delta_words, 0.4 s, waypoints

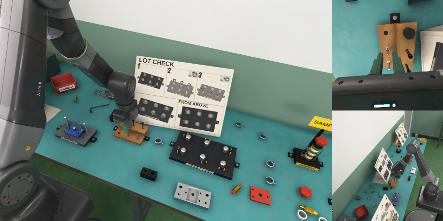R -125 653 590, 0 100 0, 35 0 94, 21. Base. Camera 716, 4 68 73, 100 -5 0

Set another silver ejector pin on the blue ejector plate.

R down 17 near 1 B500500500
